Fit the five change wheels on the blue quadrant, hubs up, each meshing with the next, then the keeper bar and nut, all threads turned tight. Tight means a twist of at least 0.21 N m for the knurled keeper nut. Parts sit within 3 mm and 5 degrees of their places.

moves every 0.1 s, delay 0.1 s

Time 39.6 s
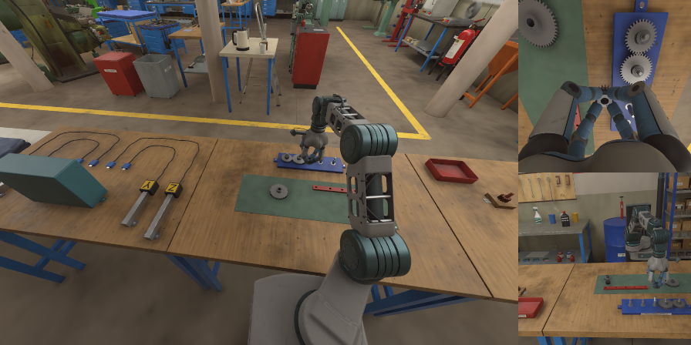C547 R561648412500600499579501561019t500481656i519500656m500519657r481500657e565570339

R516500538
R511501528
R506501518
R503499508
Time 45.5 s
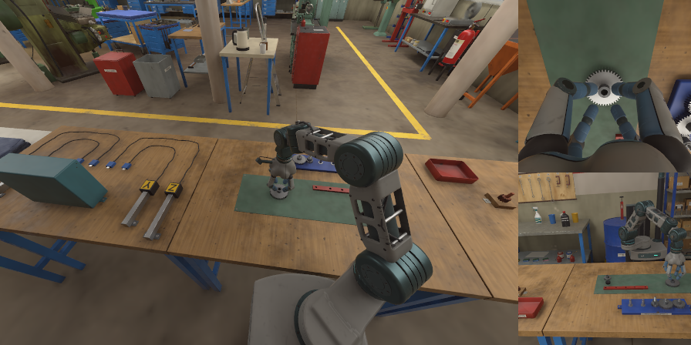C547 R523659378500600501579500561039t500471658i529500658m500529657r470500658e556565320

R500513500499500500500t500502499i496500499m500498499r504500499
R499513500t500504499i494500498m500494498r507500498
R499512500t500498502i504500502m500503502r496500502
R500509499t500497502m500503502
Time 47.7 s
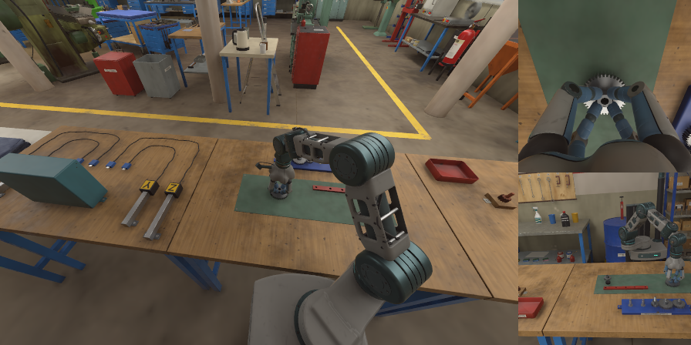C547 R523666378500600499579500561019t500482656i519500657m500519657r481500657e554567322

R510458508
R522462517
R532473526
R540486532
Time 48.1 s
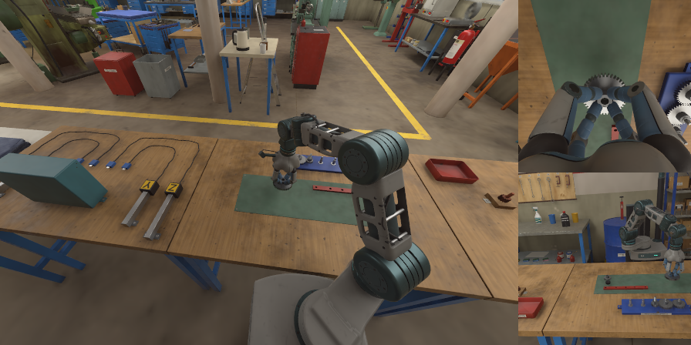C547 R528651382500600500579500561019t500482656i519500657m500519657r481500657e558563320

R543495534
R544498535
R543499535e514518523
R543499535
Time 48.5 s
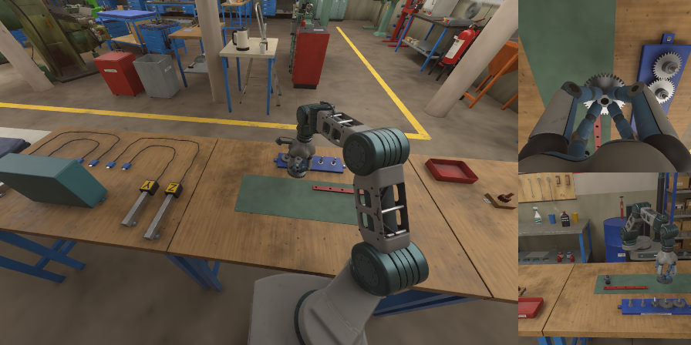C547 R545648396500600499579501561019t500482656i519500657m500519657r481500657e563567328

R545499534
R544499535
R543499535
R541498533
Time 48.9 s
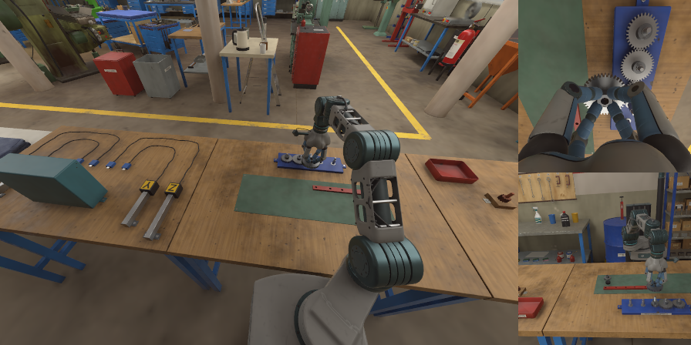C547 R564648411499600499579501561019t500482656i519500657m500519657r481500657e569576340

R537498530
R527499522
R516499514
R506498507
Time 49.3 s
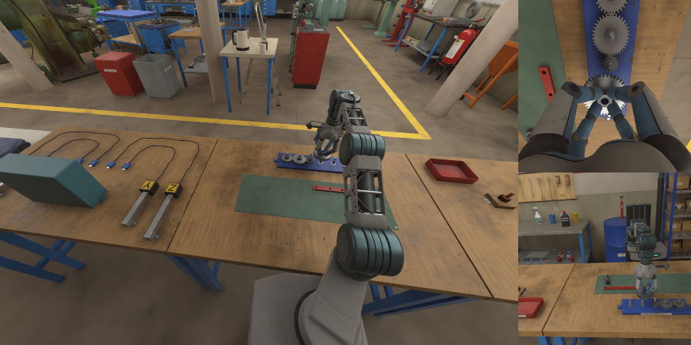C547 R580648423500600499579501561019t500482656i519500657m500519657r481500657e573587352

hold
hold
R500498500
hold
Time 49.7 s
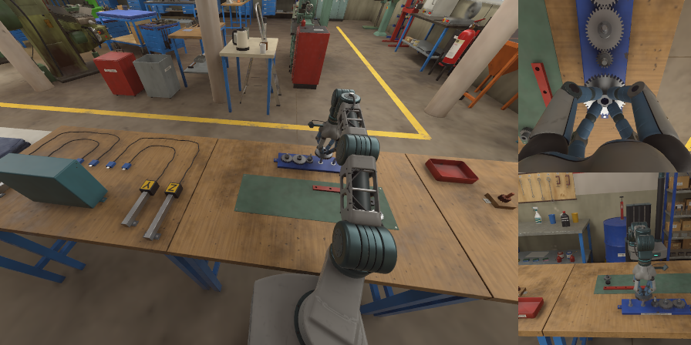C547 R582648425500600499579501561019t500482656i519500657m500519657r481500657e572589354

hold
hold
R499500499501501499500e494492498
R499502498501502498500e489486496
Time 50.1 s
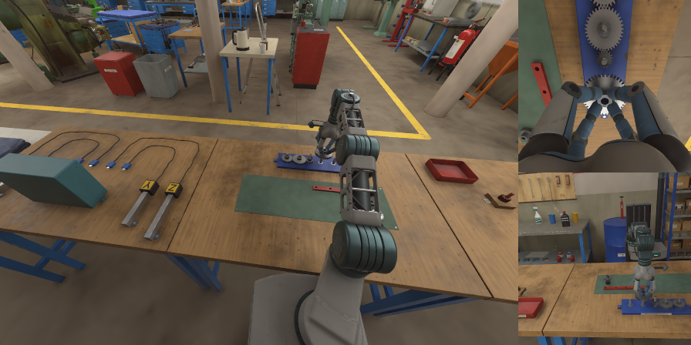C547 R582648425500600500579500561019t500482656i519500657m500519657r481500657e572590354

R499507498501502498500e492488497
R500511499500502499500e498496498
R500512499500502500500e502500499
R500510499500502500500e502501499
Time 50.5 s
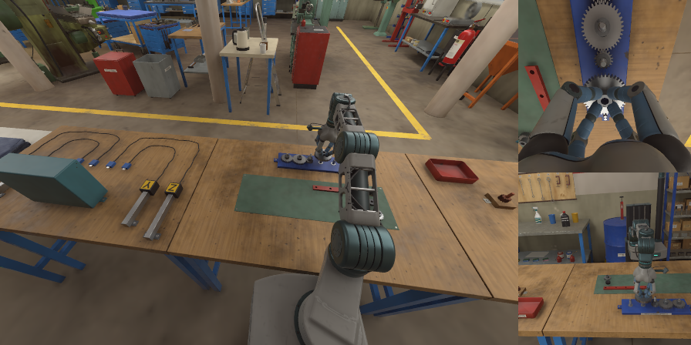C547 R582653425502600500581498559019t500482656i519500657m500519657r481500657e570586353

R500508499e501501499
R500506500
R500507500
R499507499
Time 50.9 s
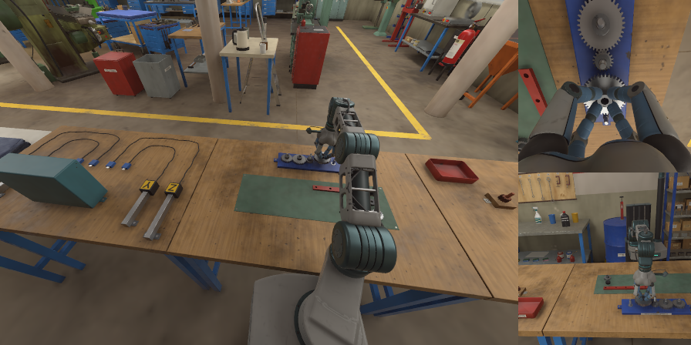C547 R582657425502600500582498557019t500482656i519500657m500519657r481500657e570587353

R500507499t500517491
R500507500
R500507500
R500507500
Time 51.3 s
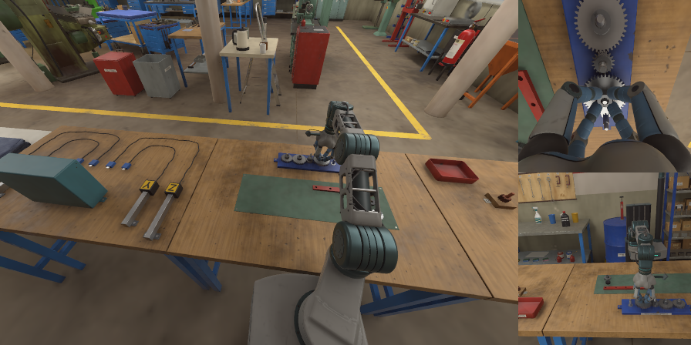C547 R581661425502600500582498557019t500481657i519500657m500519657r481500657e571588354

R500505500
R500503499
R500501499
hold
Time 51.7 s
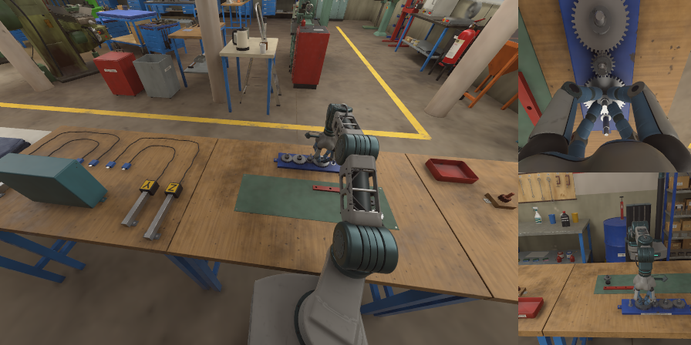C547 R581663425502600500582498557019t500482657i519500657m500519657r481500657e571588354

hold
R500501500t500509496i485500492m500484492r516500492
R500500500t500501500i499500500m500501500r500500501
Rt500498500i502500500m500502500r498500500
R500498500t500496500i504500500m500504500r496500500
R500492500t500491499i508500499m500508499r491500499
R501484498t500491500i508500500m500508500r491500500
R507480487t500495500m500505500r494500500
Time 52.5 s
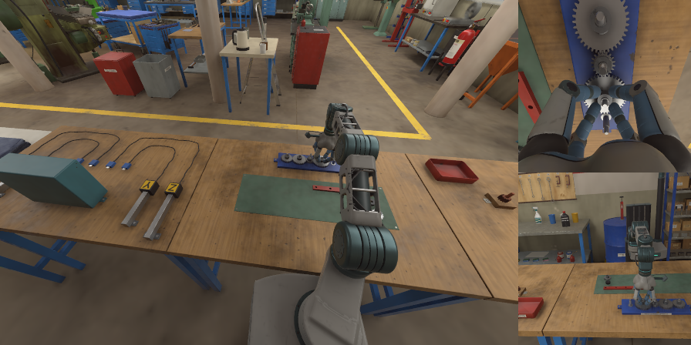C547 R581662425502600500582498557030t500476657i524500657m500525657r476500658e571588354

R514480474t500498501r498500500
R521487462
R524496456500499501500
R525501454
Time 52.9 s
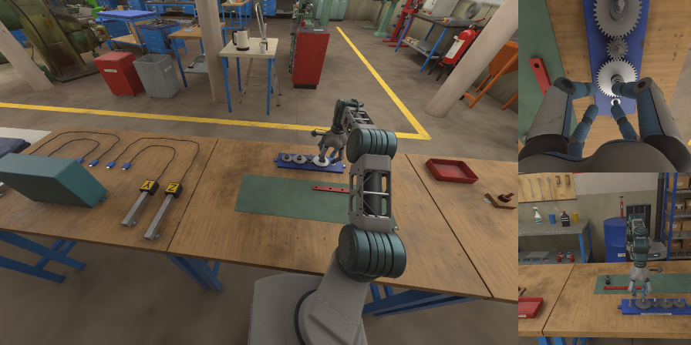C547 R587654416502600501582498557040t500470657i530500657m500530657r471500657e575577345

R525502453499499501500
R525503453
R525503453e518484463
R526503453499499501500
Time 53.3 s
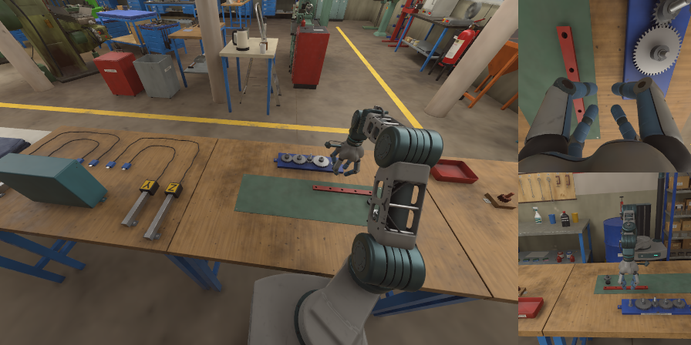C547 R598655396501600501581498559041t500470658i530500657m500530657r471500657e583566328

R526503453
R525504454
R524504454499499500500
R526503453
